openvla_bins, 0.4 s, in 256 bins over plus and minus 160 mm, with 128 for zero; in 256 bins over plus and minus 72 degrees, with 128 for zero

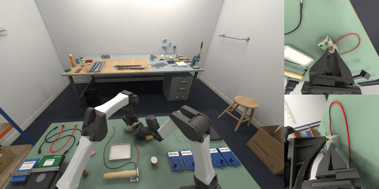R -66 234 781, -88 20 43, 40 81 43, 0. L -100 212 788, 10 89 44, 77 -35 53, 19. Camera 664, 0 -83 -56

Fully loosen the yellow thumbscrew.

128 128 128 128 128 128 0 127 134 130 127 127 128 46
